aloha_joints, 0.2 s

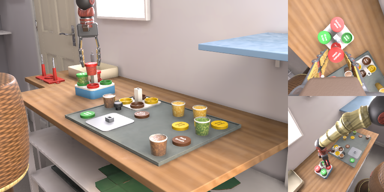R joints -18 24 28 85 0 43 -38, 613 191 974, 1 0 -100, 83 -56 0, 58. Torso joints 283. Base. Camera -173 -1149 1259, 61 74 -29, 76 -64 -4
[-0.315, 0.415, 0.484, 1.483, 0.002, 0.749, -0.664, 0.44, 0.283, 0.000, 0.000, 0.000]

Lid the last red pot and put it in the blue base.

[-0.315, 0.453, 0.506, 1.472, 0.002, 0.698, -0.665, 0.37, 0.283, 0.000, 0.000, 0.000]
